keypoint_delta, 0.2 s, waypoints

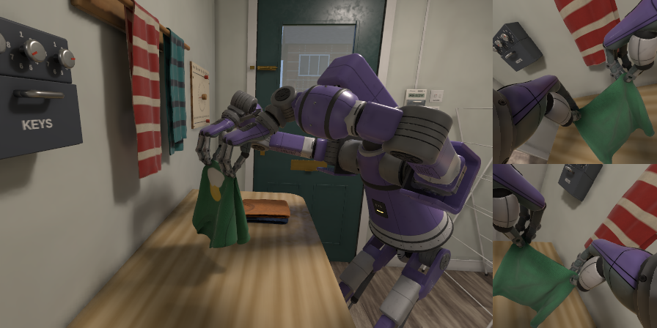R -102 162 770, -11 98 -15, -79 -17 -59, 1, tips 14 43 122, 22 57 126, 4 59 125, -12 52 122. L -36 162 657, -20 98 3, 91 17 37, 0, tips 16 -42 123, 16 -57 126, 4 -56 125, -13 -50 122. Base. Camera 449, 0 21 98, 100 -2 0

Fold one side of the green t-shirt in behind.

R502500502495500498501501505t505523489i498484493m500491496r500502500 L495499498500501501500501503t503476489i503520492m501508496r500500500 B500499501
